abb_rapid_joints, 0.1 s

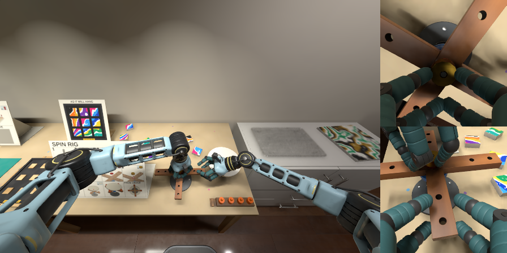R joints 39 50 -69 97 -73 38 -157, 449 -57 112, 12 81 -57, 99 -14 0, 22, tips 19 -19 131, 19 19 131, -19 20 131, -19 -20 131. L joints 65 24 -86 96 -114 87 14, 429 41 119, 1 0 -100, 53 -85 0, 23, tips 19 19 130, 19 -20 130, -19 -5 126, -19 5 126. Torso joints 792. Base. Head 0 43. Camera 136 -1 697, 73 0 -68, 0 -100 0
T_ROB_R: MoveAbsJ [38.9,49.5,-68.6,97.2,-72.6,37.7,-157.4], vmax, fine, tool0;
T_ROB_R: g_MoveTo 22.2;
T_ROB_R: Set_thumb [18.6,-19.3,130.9];
T_ROB_R: Set_index [18.6,19.1,131.1];
T_ROB_R: Set_middle [-18.6,20.0,131.3];
T_ROB_R: Set_ring [-18.6,-19.9,131.2];
T_ROB_L: MoveAbsJ [64.6,23.9,-85.6,96.3,-114.4,86.6,14.4], vmax, fine, tool0;
T_ROB_L: g_MoveTo 22.6;
T_ROB_L: Set_thumb [18.8,19.1,129.8];
T_ROB_L: Set_index [18.6,-19.7,130.1];
T_ROB_L: Set_middle [-18.6,-5.1,125.6];
T_ROB_L: Set_ring [-18.6,5.2,125.6];
Set_torso [791.9];
Set_base [0.0,0.0,0.0];
Set_head [0.1,43.0];

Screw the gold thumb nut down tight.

T_ROB_R: MoveAbsJ [38.9,49.5,-68.6,97.2,-72.8,37.6,-157.2], vmax, fine, tool0;
T_ROB_R: g_MoveTo 22.7;
T_ROB_R: Set_thumb [18.6,-19.4,130.8];
T_ROB_R: Set_index [18.6,19.0,131.2];
T_ROB_R: Set_middle [-18.6,-17.0,110.3];
T_ROB_R: Set_ring [-18.6,17.0,110.3];
T_ROB_L: MoveAbsJ [67.3,26.2,-89.0,98.0,-111.7,84.0,-17.7], vmax, fine, tool0;
T_ROB_L: g_MoveTo 7.9;
T_ROB_L: Set_thumb [18.6,-5.5,118.9];
T_ROB_L: Set_index [18.6,17.3,110.0];
T_ROB_L: Set_middle [-18.6,14.8,112.7];
T_ROB_L: Set_ring [-18.6,-14.4,112.6];
